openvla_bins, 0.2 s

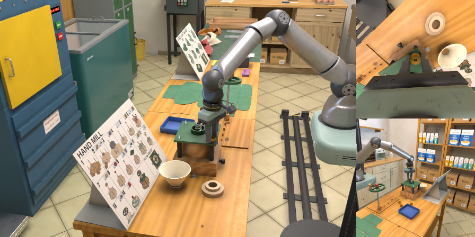R 124 69 1361, 2 89 46, -67 35 -66, 27. Base. Camera 851, -2 -89 -46

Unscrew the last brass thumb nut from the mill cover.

128 128 128 126 50 89 0 128 128 128
